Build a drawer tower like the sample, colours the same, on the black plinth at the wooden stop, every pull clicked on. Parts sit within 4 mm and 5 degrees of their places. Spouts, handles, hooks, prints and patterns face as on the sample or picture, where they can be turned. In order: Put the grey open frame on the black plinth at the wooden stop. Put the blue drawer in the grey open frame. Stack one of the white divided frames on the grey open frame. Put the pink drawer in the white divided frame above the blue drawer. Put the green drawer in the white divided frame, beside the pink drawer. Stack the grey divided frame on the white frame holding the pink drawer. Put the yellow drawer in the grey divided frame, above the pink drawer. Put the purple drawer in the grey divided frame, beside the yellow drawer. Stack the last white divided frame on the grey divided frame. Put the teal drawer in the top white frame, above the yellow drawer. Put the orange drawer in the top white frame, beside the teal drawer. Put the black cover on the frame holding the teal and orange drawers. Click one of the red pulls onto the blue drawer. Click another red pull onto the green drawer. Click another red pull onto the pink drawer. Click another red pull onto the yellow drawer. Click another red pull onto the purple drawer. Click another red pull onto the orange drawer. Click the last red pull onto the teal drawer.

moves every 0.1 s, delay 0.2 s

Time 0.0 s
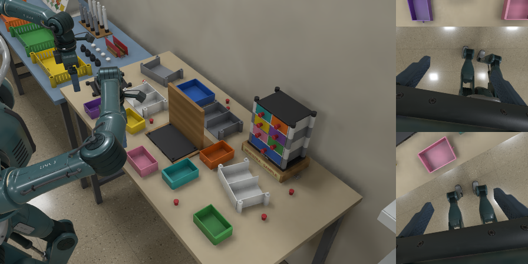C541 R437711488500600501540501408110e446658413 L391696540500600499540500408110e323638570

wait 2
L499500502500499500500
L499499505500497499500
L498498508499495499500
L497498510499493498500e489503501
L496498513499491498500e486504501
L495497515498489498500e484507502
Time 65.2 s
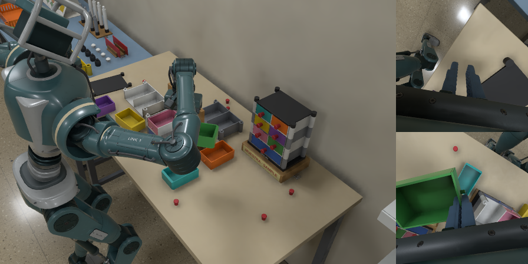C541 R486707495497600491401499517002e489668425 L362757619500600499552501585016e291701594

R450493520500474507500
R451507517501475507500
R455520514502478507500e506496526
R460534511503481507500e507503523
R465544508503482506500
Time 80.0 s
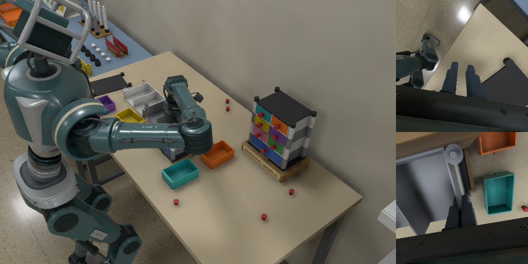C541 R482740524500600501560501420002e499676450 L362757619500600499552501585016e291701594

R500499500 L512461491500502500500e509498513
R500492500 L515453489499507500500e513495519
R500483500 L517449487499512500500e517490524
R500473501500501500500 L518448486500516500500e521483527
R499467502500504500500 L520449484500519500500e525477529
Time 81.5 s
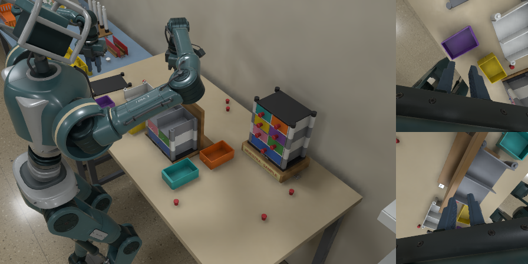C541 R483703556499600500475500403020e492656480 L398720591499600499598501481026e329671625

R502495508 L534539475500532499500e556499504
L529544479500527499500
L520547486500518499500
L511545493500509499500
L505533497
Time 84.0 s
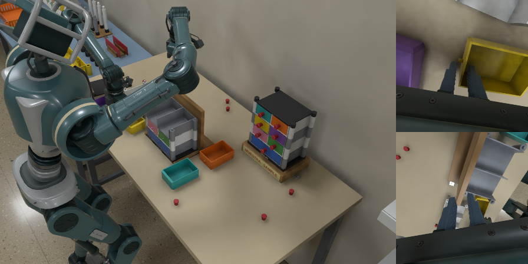C541 R484698563499600501463501407020e488653488 L417766576500600498568499426015e370682628

hold
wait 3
L500499500
L500493500
L500486500
L500475500
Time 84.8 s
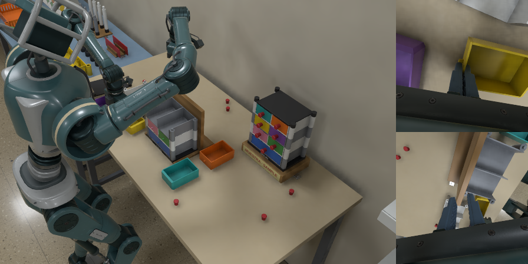C541 R484698563499600501463501407020e488653488 L417766576500600498568499426002e371682628

L500467500
L500471500
L500481500
L500491500
L500497500
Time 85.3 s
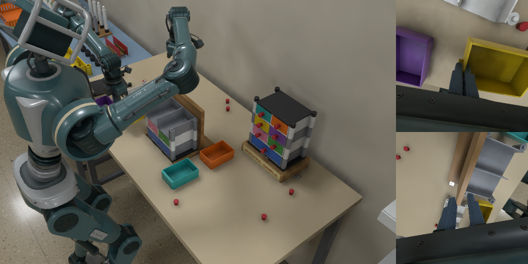C541 R484698563499600501463501407020e488653488 L417752576500600499568499426002e367676628

hold
hold
L498498494500497501500
L495496487499492502500
L492492476496483506500e514494496
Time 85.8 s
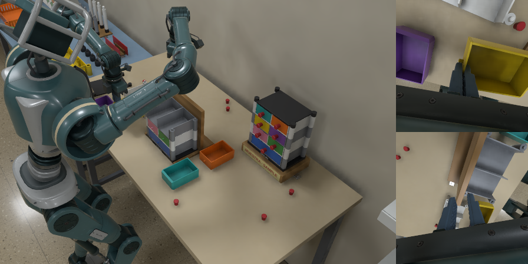C541 R484698563499600501463501407020e488653488 L417750576500600499568499427002e366674628

L489488465494474511500e523491493
L490486460494467515500
R500500500 L491486457495463517500
L494485455497462517500
L500483452501461516500e537490482
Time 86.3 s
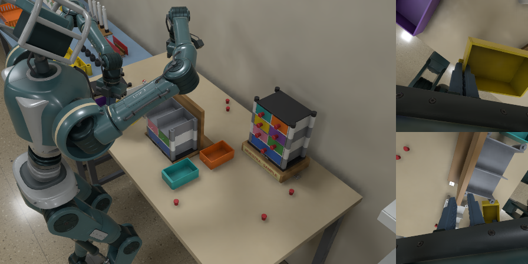C541 R484698563499600501463501407020e488653488 L412745560483598488592511463002e377671625

L508482450505461512500e542480472
L515481449509462508500e543472464
L523480452511466503500
L530480456511472499500
L535482464509482495500
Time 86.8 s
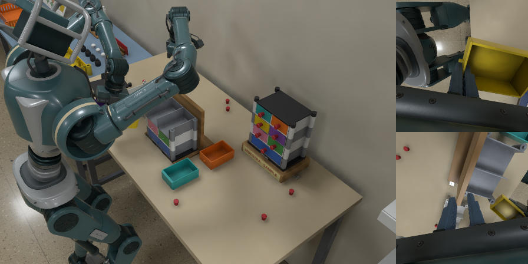C541 R484698563499600501463501407020e488653488 L416735533474594480589532534002e398663612

L535485473507490493500
L528491486505496495500
L520497497502499497500
L510499501
L503500501
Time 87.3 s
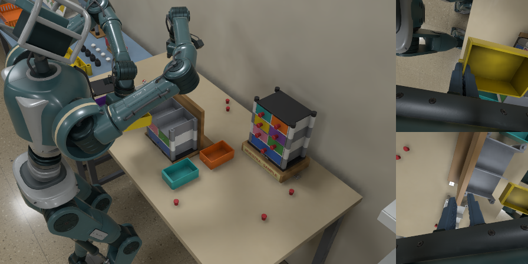C541 R484698563499600501463501407020e488653488 L433728519485598489579519558002e412652592

hold
L500500501501500500500
hold
L501500501
L505502503
L510504507501500499500
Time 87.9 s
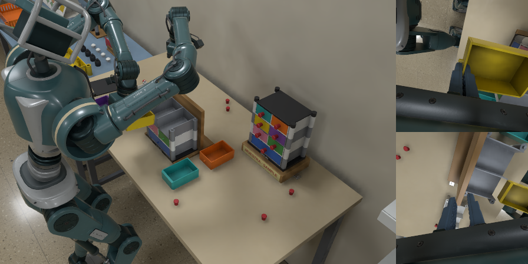C541 R484698563499600501463501407020e488653488 L434728520485598489579518558002e413652591

L515506512502499498500
L518507515502499498500
L521508516503500497500e500501501
L523510517504500495500e500500500
L524510517504500494500e501501499
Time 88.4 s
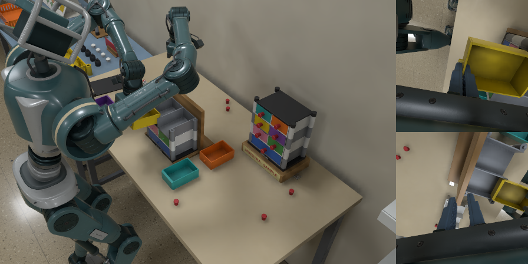C541 R484698563499600501463501407020e488653488 L440730524487599491579515559002e413654592

L525510518504500494500e502502499
L524510517504500494500
L521510515504500495500
L516507512
L512504508
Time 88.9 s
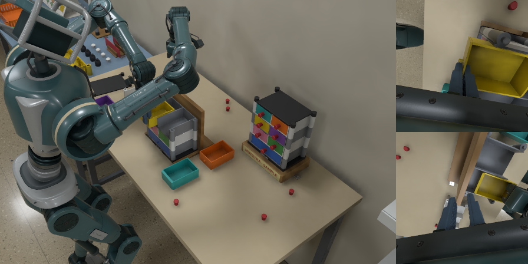C541 R484698563499600501463501407020e488653488 L454736534497600498580503559002e414655592

L508502506
L505501504
L503501502
hold
hold
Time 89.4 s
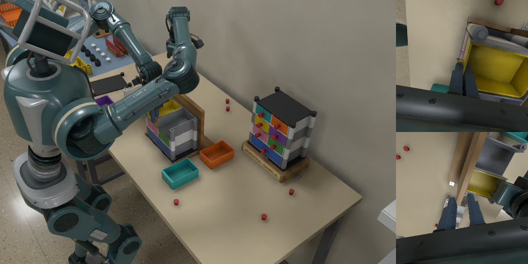C541 R483698563499600501463501407020e488653488 L459738538499600500580501559002e415657592

R505500498500506500500 L502501502500500499514
R509500494500514500500
R516500489500525500500
R521499485499534500500 L500499499
R525499480499540500500 L500493499
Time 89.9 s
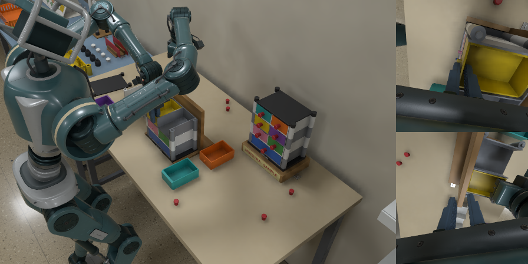C541 R485698562499600501453501412020e489653487 L460738538500600500580500559013e414657592

R529499475500541500500 L500485500500500500510
R533500470500542500500e504496472 L499477500
R536500466499542500500 L496473502
R538500463499541500500 L487475510
R540500461500542499500 L476479519
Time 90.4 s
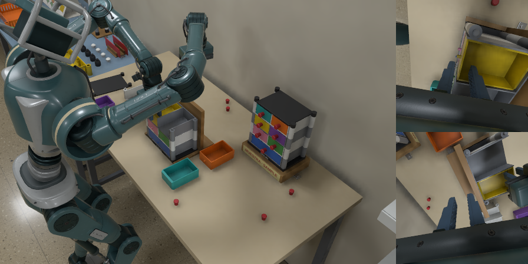C541 R500698550499600501406499466020e491652475 L460732538500600500580500559026e413654593

R538501462500542499500 L466486528e467486527
R536501464500542500500 L459492533
R533500469500541500500 L461503530
R529500472499541500500 L468513524
R525500476499541500500e498498491 L478516516
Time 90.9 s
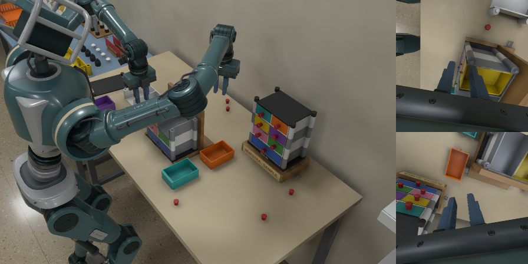C541 R522698529499600501410499544020e493653460 L445723550501600500580500559026e397647605

R521500480500538499500e498497493 L487513509
R516500485500529499500e499498495 L494508504
R510500491500518500500
R505500496500509500500
hold
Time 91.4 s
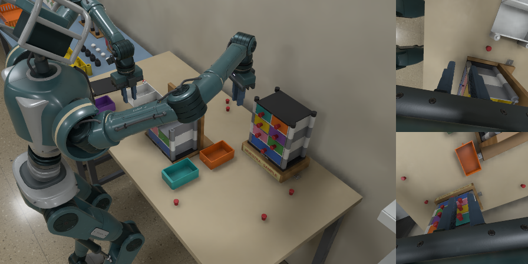C541 R535698517500600501460499592020e493652455 L434729557500600499580500559026e388650613

hold
B499499500
B492495500
B478489500
B465483500
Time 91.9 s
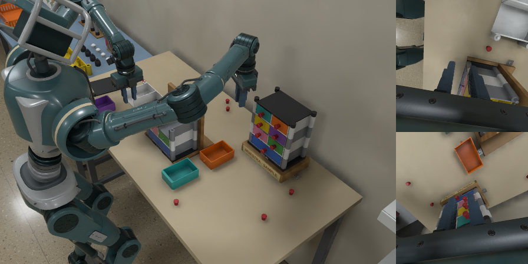C541 R536698516500600501468499595020e493652455 L434729557500600499580500559026e389650612

B459479500
B460479500
B470484500
L500501501 B484492500
hold
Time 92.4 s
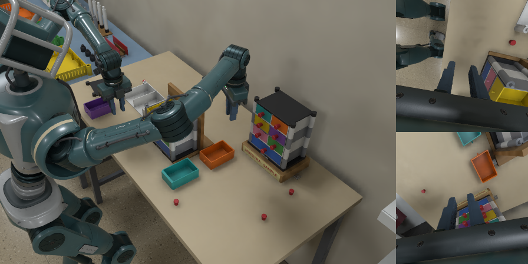C541 R526698496500600501468499595020e485652437 L425729537500600500580500559026e380650595

hold
hold
hold
hold
hold
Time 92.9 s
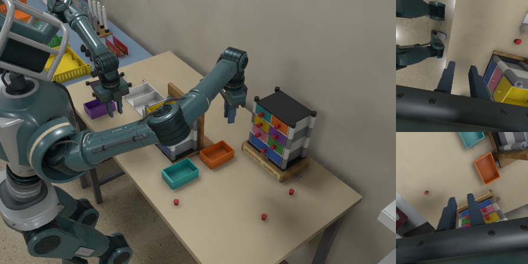C541 R526698495500600501468499595020e483652433 L424729536500600500580500559026e378650591

L496502505
L490505511
L481510522
L474515531
L469518538
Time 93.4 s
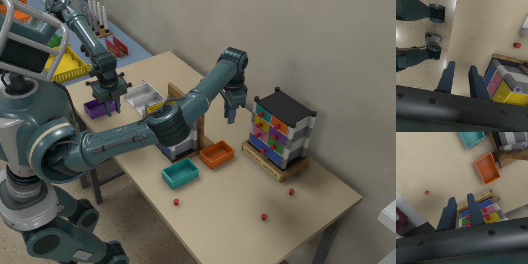C541 R525698495500600501468499595020e483652433 L421730539500600499580500559026e376651593

L466520541500500501500e450516521
L465520541e446518517
L465519541e442522513
L465520541e439530509
L466520540e437539504
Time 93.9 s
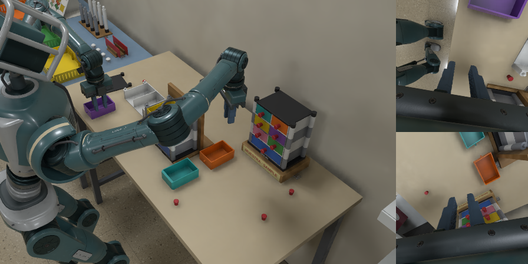C541 R525698495500600501468499595020e483652433 L403740560500600498580501559026e350660604

L468521537e444539497
L473522533e453531493
L483518522e472521494
L492514511
L497508504
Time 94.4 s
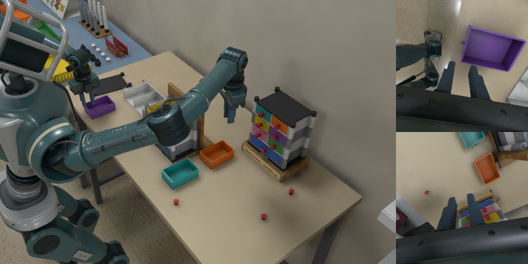C541 R525698495500600501468499595020e483652433 L387752579501600498581501559026e319678604

hold
hold
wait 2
L501500500
hold
hold
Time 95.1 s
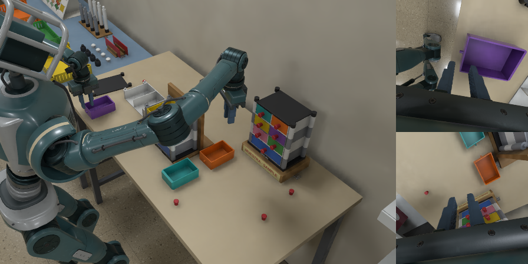C541 R525698495500600501468499595020e483652433 L386754580500600499581500559026e316681603

hold
L500505500
L501511500
L501517500
L500521500500501500500
L500518500
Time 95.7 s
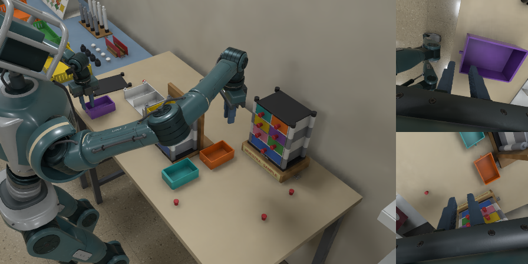C541 R525698495500600501468499595020e483652433 L386757580500600499581500559026e317681604

L500513500
L500509500
L500506500e501505500
L500503500
hold
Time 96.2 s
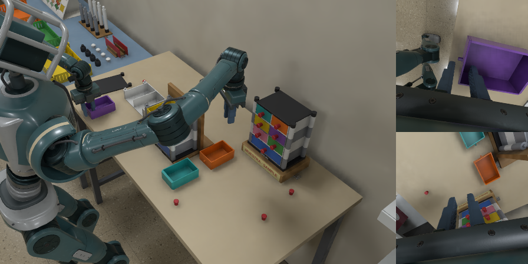C541 R525698495500600501468499595020e483652433 L386765580500600498581501559026e319683605

hold
L500500500500500500474
L500500500
hold
hold
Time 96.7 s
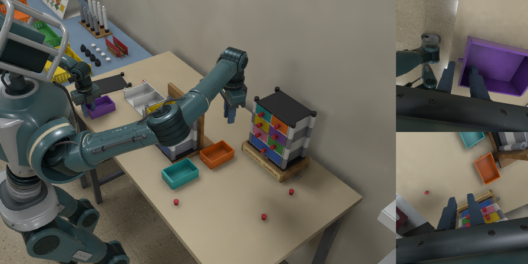C541 R525698495500600501468499595020e483652433 L386766580500600499581501559025e319684605

hold
hold
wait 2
L500499500
L500493500
L500485500
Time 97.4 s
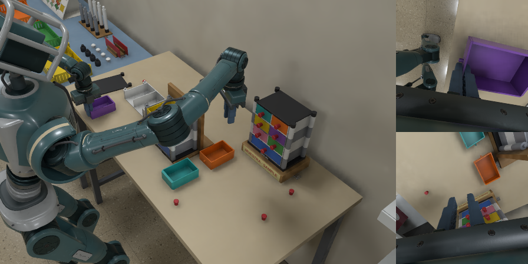C541 R525698495500600501468499595020e483653433 L386766580500600498581501559002e319684605

L500475500
L500468500
L499471500
L499481500
L500491500
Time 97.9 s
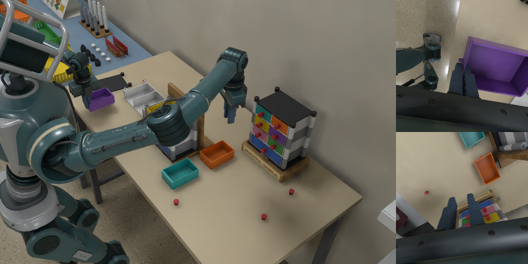C541 R525698495500600501468499595020e483653433 L386754580501600499581500558002e316683603

hold
hold
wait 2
L504498494
L509496487
L517493476
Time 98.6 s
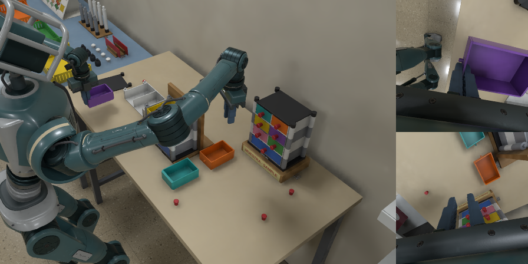C541 R525698495500600501468499595020e483653433 L386751580500600499581501558002e315682603

L524490466
L528488459499500501500e559482508
L529488454e565480503
L530487452498500502500
L529486452497500502500
